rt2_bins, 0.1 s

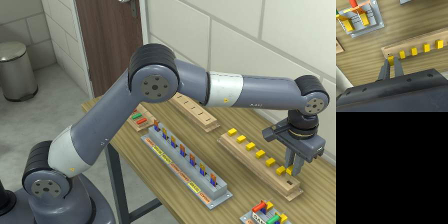R 542 -345 84, 0 0 -100, 8 100 0, 14. Base. Camera -112 -703 827, 47 62 -62, 77 -63 -4

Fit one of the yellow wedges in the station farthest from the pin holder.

0 116 137 130 128 128 128 255 128 128 128
